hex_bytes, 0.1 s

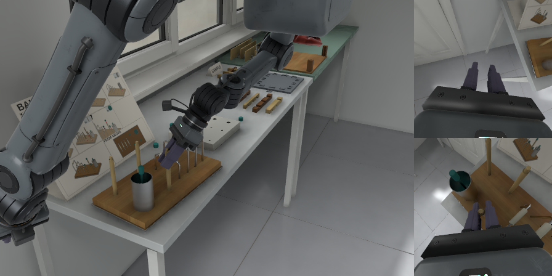R -115 564 940, -59 77 -23, -37 0 93, 15. L -362 506 592, -39 77 51, 80 0 60, 25. Base. Camera 1483, 0 46 89, 100 0 0

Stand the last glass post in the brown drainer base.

7EE802816800800800FFD800800800800800800BA6800800800
